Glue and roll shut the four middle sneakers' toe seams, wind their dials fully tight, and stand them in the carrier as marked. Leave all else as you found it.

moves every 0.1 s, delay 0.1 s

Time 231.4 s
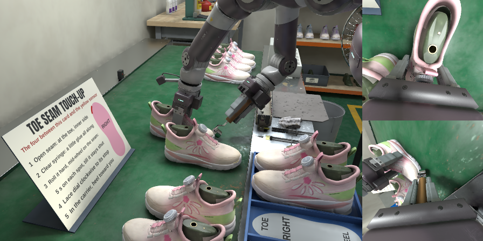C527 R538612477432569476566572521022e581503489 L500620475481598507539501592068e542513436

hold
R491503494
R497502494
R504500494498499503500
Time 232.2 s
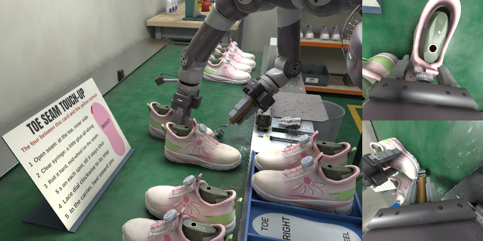C527 R542612474429567478565574516022e582504487 L500620475482598506537501593068e543513436

R504501489498512500500
R503501489499512500500
R502501490499511499500
R498501492499508499500
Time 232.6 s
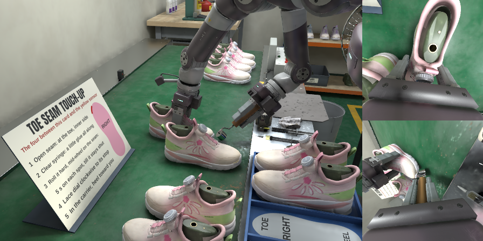C527 R543612470426566489567575502022e581505477 L500620475482598506536501593068e543513436

R493501495499504499500
R489502497
R486502499
R485502499
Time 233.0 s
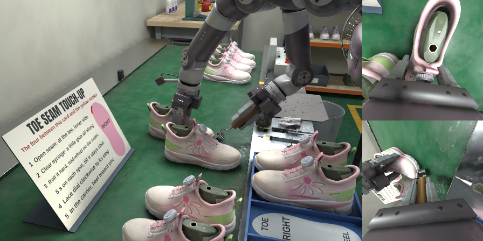C527 R542612468426567493567574497022e579504473 L500620475481598506536501593068e543513436

R483503500
R483503499
hold
hold
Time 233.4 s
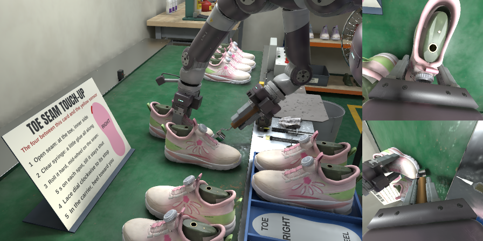C527 R541612468427568494569573498022e579504473 L500620475481598507537501593068e543514436

hold
hold
R489502500
R494501500
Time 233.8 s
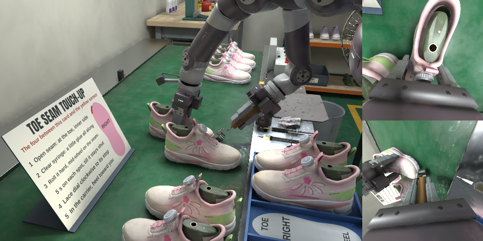C527 R541612468427569494569573497022e579504473 L500620475481598507537501593068e543513436

R500499500499498503500
R505498500499498502500
R502500500499498501500
R496502499499498500500
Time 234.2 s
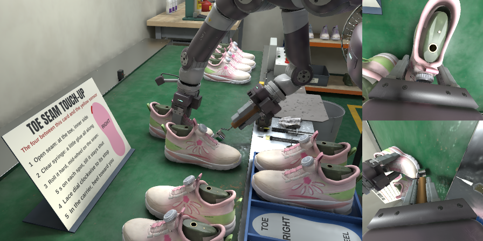C527 R542612468426567492567574498022e580505475 L500620475482598506537501593068e543513436

R490502499
R486502499
R483502499
R481503499
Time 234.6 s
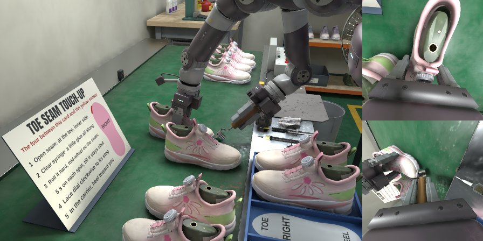C527 R541612468427568491568573498022e579504475 L500620475481598507537501593068e543514436

hold
hold
hold
hold
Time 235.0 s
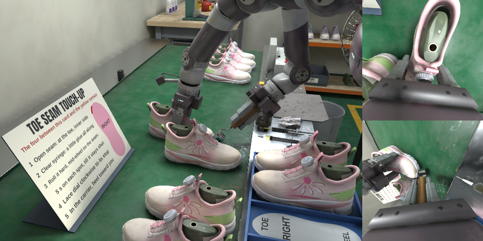C527 R541612468428569491569572498022e579504474 L500620475480598507538501593068e542514436

R481503499
hold
hold
hold
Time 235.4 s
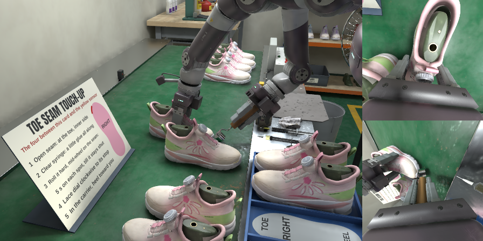C527 R541612468428569491569572498022e579503474 L500620475480598507538501593068e542514436

R480503499
hold
hold
hold
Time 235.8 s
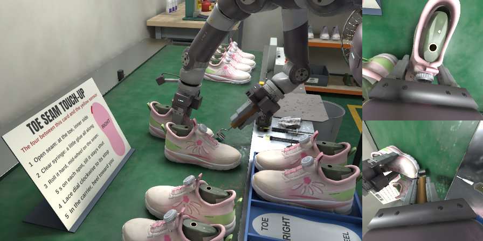C527 R541612468428569491570572498022e579503474 L500620475480598507538501593068e542514436

hold
R480503498
hold
hold
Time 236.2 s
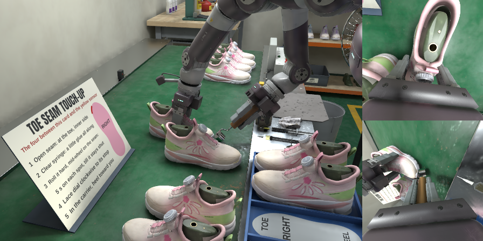C527 R541612468428569491570572498022e579503474 L500620475480598507538501593068e542514436

hold
hold
hold
R479503499
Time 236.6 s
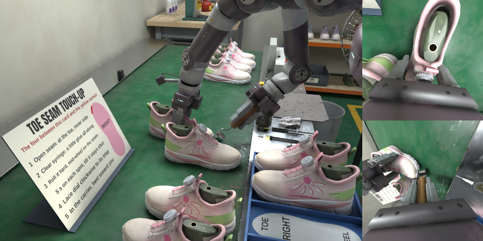C527 R541612468429569491570572498022e579503474 L500620475480598507538501592068e542514436

hold
hold
hold
hold
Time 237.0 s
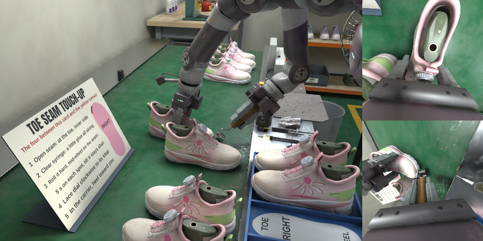C527 R541612468429570491570571498022e579503474 L500620475480598507538501592068e542514436

hold
hold
hold
hold
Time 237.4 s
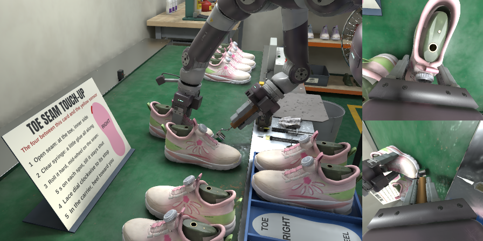C527 R541612468429570491570571498022e579503474 L500620475480598507538501592068e542514436

hold
hold
hold
hold
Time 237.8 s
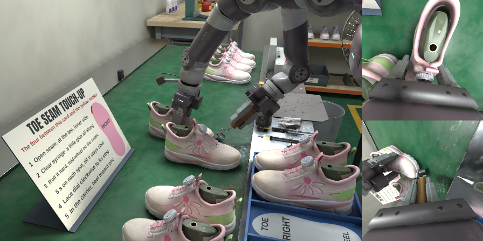C527 R541612468429570491570571498022e579503474 L500620475480598507538501592068e542514436

hold
hold
R479503498
hold
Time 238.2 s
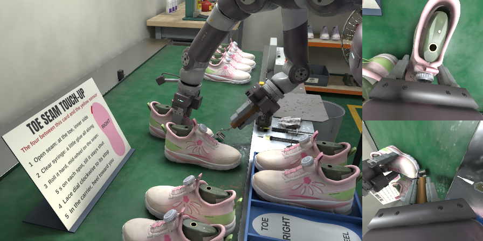C527 R541612468429570491570571498022e579503474 L500620475480598507538501592068e542514436

hold
R479503499
hold
hold
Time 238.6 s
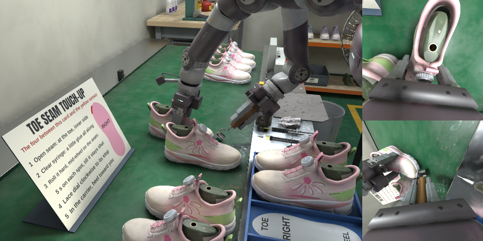C527 R541612468429570491570571498022e579503474 L500620475480598507538501592068e542514436

hold
hold
hold
hold
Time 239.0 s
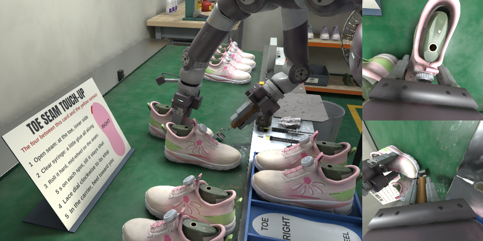C527 R541612468429570491570571498022e579503474 L500620475480598507538501592068e542514436

hold
hold
hold
hold
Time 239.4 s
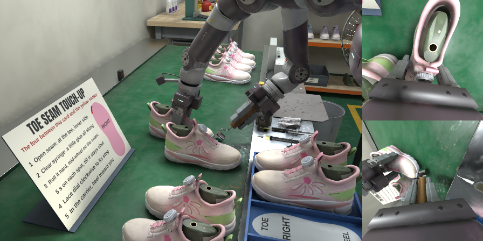C527 R541612468429570491570571498022e579503474 L500620475480598507538501592068e542514436

hold
hold
hold
hold
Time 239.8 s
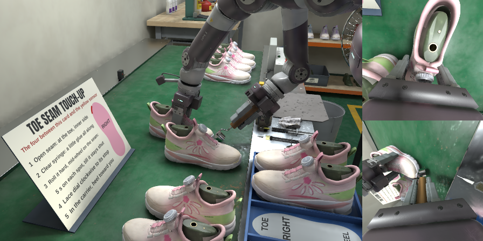C527 R541612468429570491570571498022e579503474 L500620475480598507538501592068e542514436

hold
hold
hold
R483502499
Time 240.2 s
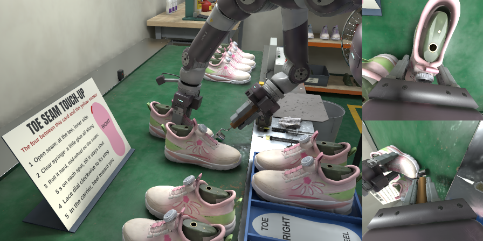C527 R541612468429570491570571498022e579503474 L500620475480598507538501592068e542514436

R488500500
R496495501 L508508496
R503488502 L508507496
R509476502 L509504496
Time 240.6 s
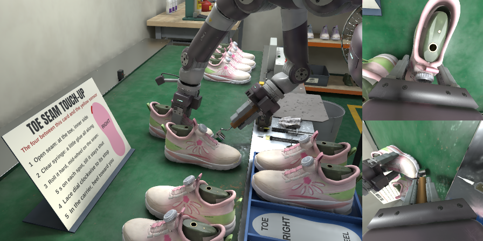C527 R541611468428568490569572498022e580502475 L499620475481598507538501593068e543513436

R515470503500499502500 L509501496
R512470507500498502500 L508499496
R509475511500496502500 L505498497
R506484513501495501500
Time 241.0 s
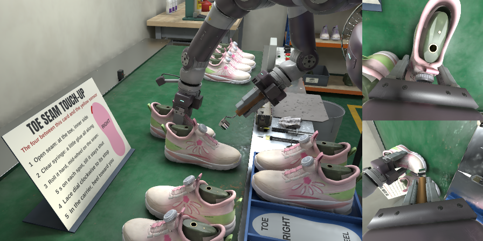C527 R545599471426566489567574500022e584491480 L501620475483598507535500594068e543511436

R504493513501496501500 L501498499500500499515
R502497507
R501498502
R501499499
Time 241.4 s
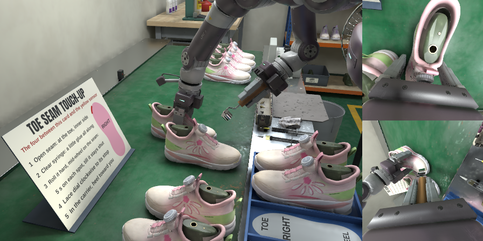C527 R547596475426566486566575503022e586489485 L501620475484598507535499593083e542511436

R501500500 L501499498
R502499505500498501500 L501495499
R504498513500496502500 L501490499500500502500
R507498524501493503500 L502482498501500506500
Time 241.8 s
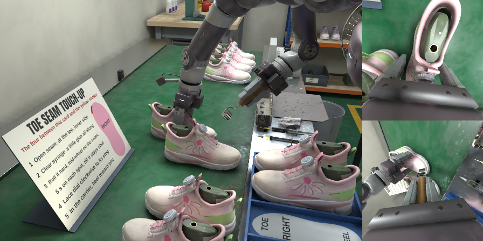C527 R547596477426565484566575504022e588490489 L501618475483598507535499594083e543508436

R510498532501490503500 L504477497503499509500
R510498531501491503500 L504478497504499511500
R508499525502493502500 L503482498503500511500
R506499521502494502500 L504484498503500511500
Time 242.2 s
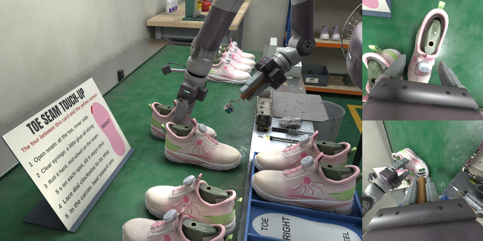C527 R551596489426562476561578513022e596491504 L502610474471595511535500594083e545496438

R506498519501494502500 L504484497504500510500
R507498523501493502500 L506481498505500512500
R508498530501491503500 L507477498506500515500
R509498531501491503500 L507477498507500515460
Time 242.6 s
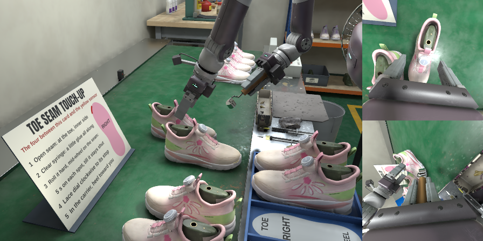C527 R553596499427561469557579521022e602492514 L504603473456588516535500594083e552490436

R508498523501493502500 L506484498505500511460e513494497
R505499513501496501500 L503491498503500507461
R501499505
hold
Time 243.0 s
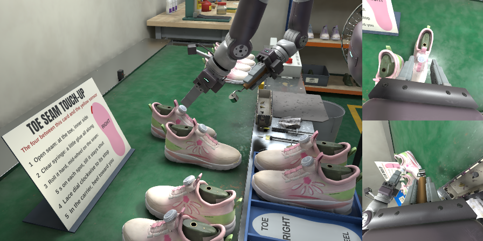C527 R556596508429559463553580527022e605493519 L506597473444580521535500594043e556488435

R500498499501500500500
L501499498
hold
hold
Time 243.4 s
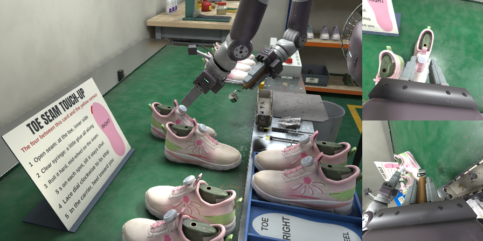C527 R556596508429560463553580527022e605493519 L506597473444580521535500594036e556488435

hold
L499502499506492498500
L499504499514483495500
L498507499522473491500
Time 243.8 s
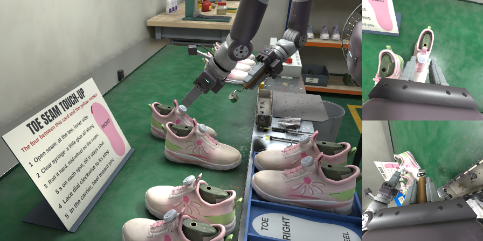C527 R556596509429560463553580527022e605493518 L506598473444580521528494596036e556489435

L497509499527467489500
L496510500525469490500
L496509500520475492500
L496507500512486495500
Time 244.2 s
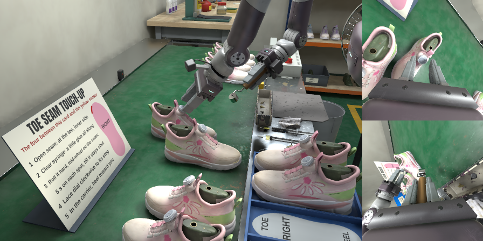C527 R556596508429560463553580527022e605493518 L504602473445580524482460590036e556495432

L497505500504495498486
L498502500
L500502498500500500500
hold
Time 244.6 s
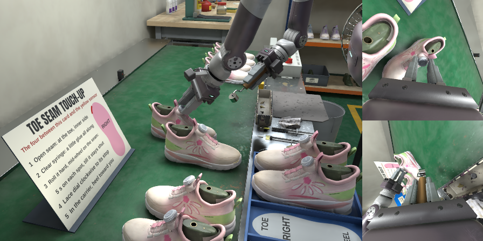C527 R556596508429560463553580527022e605493519 L503604474445580525473455585027e555497432

L500501498498503501493
L500501498487519506500
L500501498475535511500
L500501498468544514500
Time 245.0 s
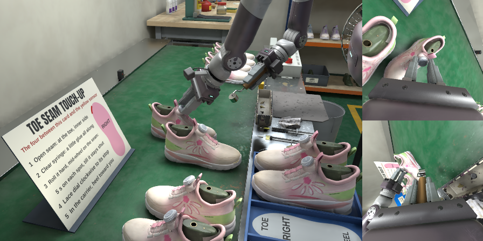C527 R556596508429560463553580527022e605493518 L503604474445580525492464593027e555496433

L500501498467546515500
L500501498467546515504
L500501498468546515500
L500501499468546515500
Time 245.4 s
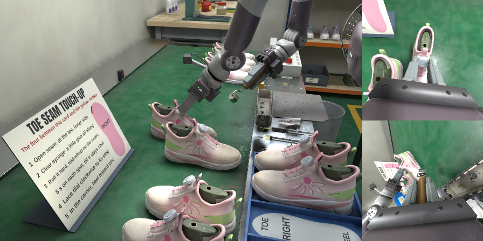C527 R556596508429560463553580527022e605493518 L503604474445580525556512582027e553494435

L500501499469542514500
L501501499480527509500
L501501499492511504510
L501501499498503501509
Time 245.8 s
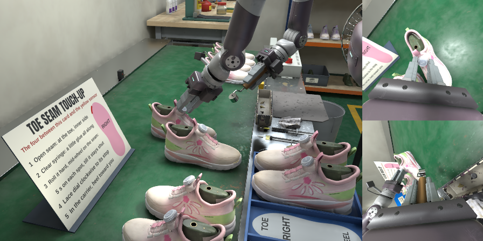C527 R556596508429560463553580527022e605493519 L503604474445580525581544538037e552494436

L500499499502498499500
L501498498513482494500
L501498498525465489500
L501499499531457486500
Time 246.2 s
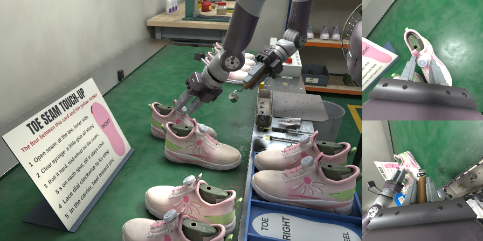C527 R556596508429560463553580527022e605493518 L503604474445580525576535556036e553494436

L500499499532455485500
L500499498533455485500
L501499498532455486500
L501499498532455486500
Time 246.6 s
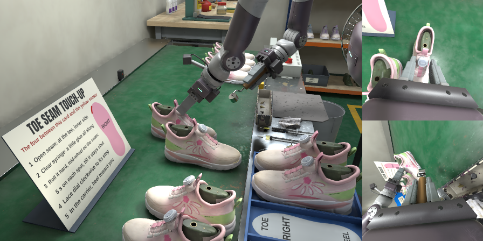C527 R556596509429560463553580527022e605493519 L503604474445580525524486596036e555496433

L500499499530458486486
L500499498519473491500e500503498
L500499499507490497500
L501500498
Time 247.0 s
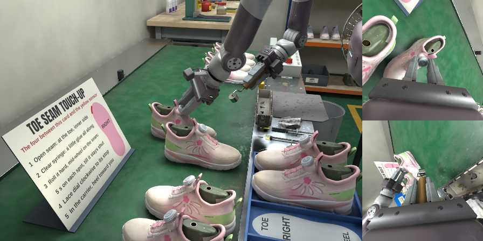C527 R556596508429560463553580527022e605493519 L503604474445580525473455585027e555497432

L501500498498503501500
L501499498487519506493
L501499497475536511500
L501499498469544514504
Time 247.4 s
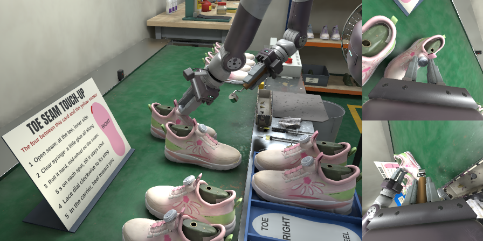C527 R556596508429560463553580527022e605493519 L503604474445580525492465593027e555496433

L501499498468545515500
L501499498468545515500
L501499498468545515500
L501499499468545515500
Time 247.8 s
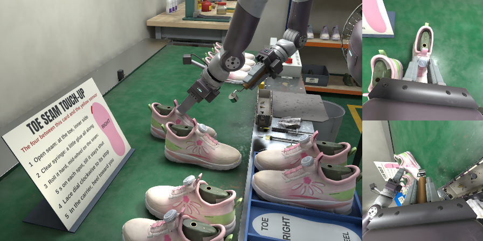C527 R556596508429560463553580527022e605493519 L503604474446580525556513582027e553494435

L501499499470542514500
L501499499481526509500
L501499499493510504510
L501500499499502501509
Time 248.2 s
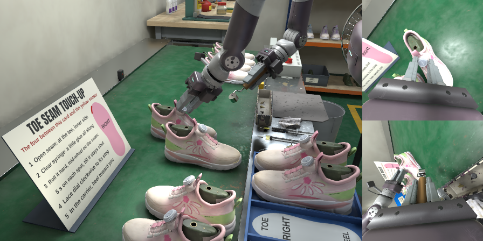C527 R556596508429560463553580527022e605493519 L503604474445580525582544537029e552494436

hold
hold
L500498499503496499500
L500498499513481494500
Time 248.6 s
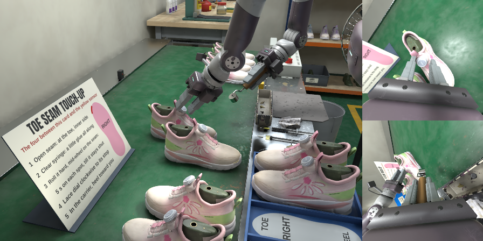C527 R556596508429560463553580527022e605493519 L503604474445580525582545537036e552494436

L501499499525465488500
L501499498531457486500
L500499498532455486500
L500499498532455486500
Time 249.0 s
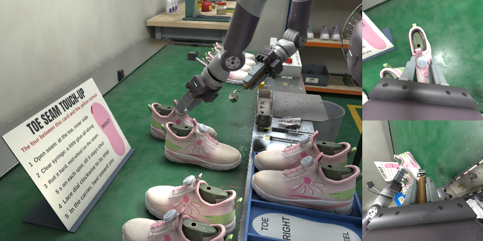C527 R556596509429560463553580527022e605493519 L503604474445580525555512583036e554495435

L501499498533455485500e503503496
L501499499532455485500
L501499498530458486486
L500498499519474492500
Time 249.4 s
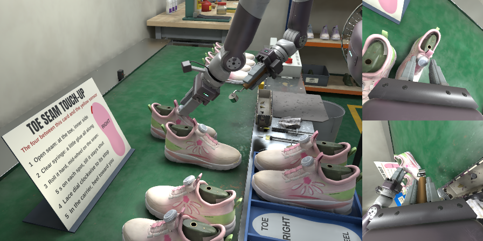C527 R556596508429560463553580527022e605493519 L503604474446580525490464593034e555496432

L500499498507490497500
hold
L501499498498503501493
L501499498487519506500
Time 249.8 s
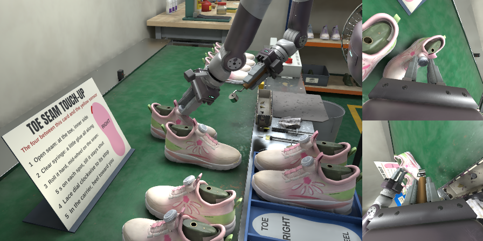C527 R556596509429560463553580527022e605493519 L503604474445580525474455586027e555497432

L500499498475535512504
L500499498469543515500
L500499499469545515500
L500499500468545514500
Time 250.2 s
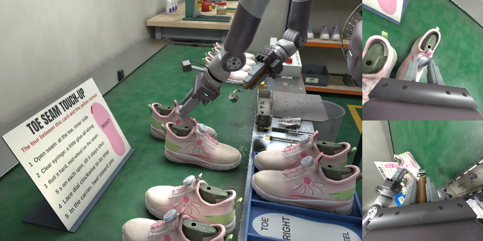C527 R556596508429560463553580527022e605493519 L503604474445580525526488596027e554495434

L500499500468545515500
L500499500468545515500
L500499500471542514500
L500499499482527509500
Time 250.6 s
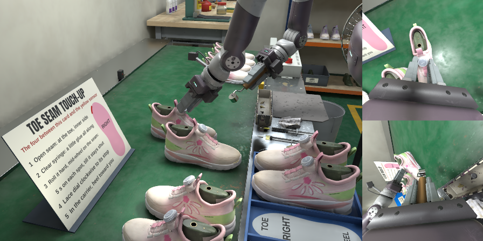C527 R556596508429560463553580527022e605493519 L503604474445580524576536554027e552494436

L500500499493510503510
L501500498499501501509
hold
hold
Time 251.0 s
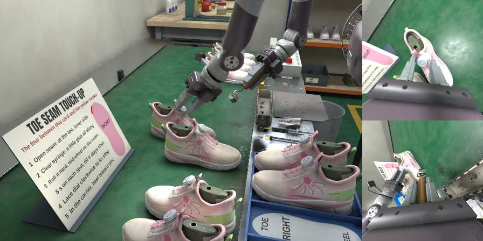C527 R556596509429560463553580527022e605493519 L503604474445580525582544537036e552494436

hold
hold
L502496498501499499500
L504494498504495498500
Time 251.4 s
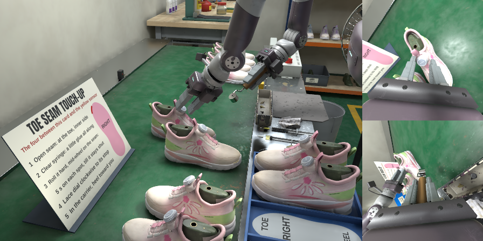C527 R556596509429560463553580527022e605493519 L503604474445580525582544537036e552494436

L505493497511485495500
L505493496518475492500
L504493496523468490500
L504494497524465489500
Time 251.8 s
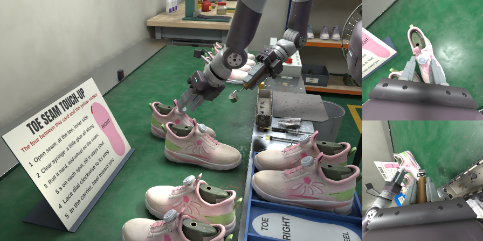C527 R556596508429560463553580527022e605493519 L505602473445580525571528564036e554491435

L503495498521471490500
L502497498515479493500
L501498498508489496500
hold
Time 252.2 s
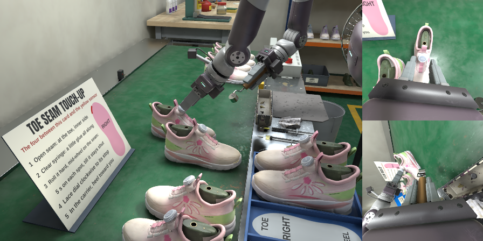C527 R556596508429560463553580527022e605493519 L506600473445580525542501591036e555491434

hold
hold
L500500499498500498540
L499501498497500494540
